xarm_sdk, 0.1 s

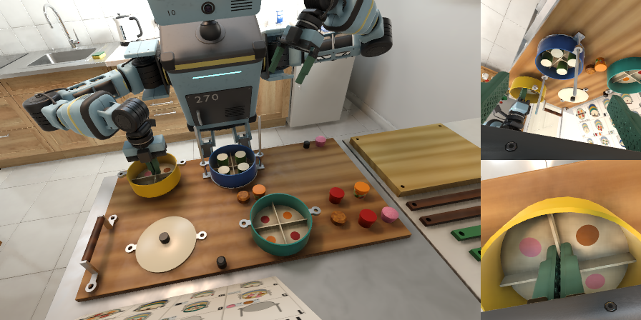R 401 -248 920, 0 0 -100, -5 100 0, 2. L 324 196 1150, 21 -50 -84, 92 40 0, 110. Base. Camera 973 -30 1410, -75 8 -66, 16 98 -7
right.set_servo_cartesian([401.2, -248.0, 919.6, -179.9, -0.1, -177.0])
right.set_gripper_position(19)
left.set_servo_cartesian([324.1, 195.5, 1150.2, -179.8, 32.7, 113.8])
left.set_gripper_position(850)
base.move(0.0, 0.0, 0.0)

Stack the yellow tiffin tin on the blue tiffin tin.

right.set_servo_cartesian([400.8, -247.0, 970.6, -179.8, 0.0, -177.0])
right.set_gripper_position(0)
left.set_servo_cartesian([323.8, 195.8, 1150.3, -179.8, 32.7, 113.8])
